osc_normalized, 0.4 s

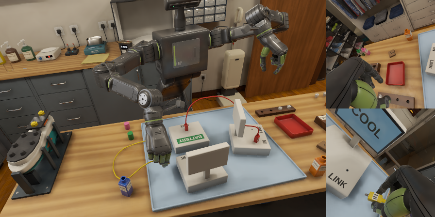R 621 -327 73, 0 -10 -99, 100 -5 0, 6, tips 16 30 125, 16 58 125, 7 45 63, -10 43 56, -22 41 51. L 487 202 240, 0 0 -100, -93 -38 0, 17, tips 15 -25 124, 15 -69 125, 6 -43 74, -10 -40 66, -22 -39 59. Base. Camera 1064 -431 612, -79 22 -57, 33 94 -9

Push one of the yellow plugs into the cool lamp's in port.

[0.037, 0.118, -0.060, -0.138, 0.005, -0.028, 1.00, 0.000, 0.000, 0.000, -0.004, 0.007, 0.004, 0.000, 0.000, 0.007, 0.000, 0.000, 0.000, 0.000, 0.000, 0.000, -0.001, -0.002, 0.001, 0.000, 0.000, 0.000, 0.65, 0.000, 0.000, 0.000, 0.000, 0.000, 0.000, 0.000, 0.000, 0.000, 0.000, 0.000, 0.000, 0.000, 0.000, 0.000, 0.000, 0.000, 0.000]
